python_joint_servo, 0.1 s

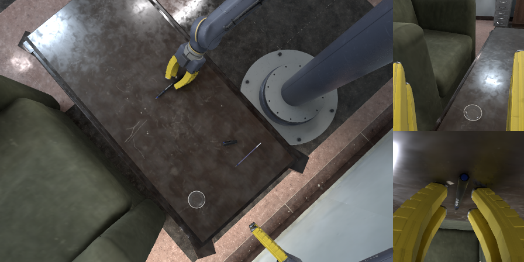R joints 9 6 -18 60 29 -32 -10, 576 -147 18, 60 25 -76, -38 92 0, 27. L joints -1 34 3 72 -68 65 -120, 557 415 299, 74 -67 -7, -67 -74 4, 110. Camera 579 149 982, -2 -9 -100, -95 31 -1
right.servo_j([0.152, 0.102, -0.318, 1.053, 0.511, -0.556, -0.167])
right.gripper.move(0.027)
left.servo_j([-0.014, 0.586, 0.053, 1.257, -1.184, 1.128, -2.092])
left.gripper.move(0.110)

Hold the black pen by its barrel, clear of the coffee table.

right.servo_j([0.150, 0.097, -0.308, 1.065, 0.500, -0.591, -0.149])
right.gripper.move(0.026)
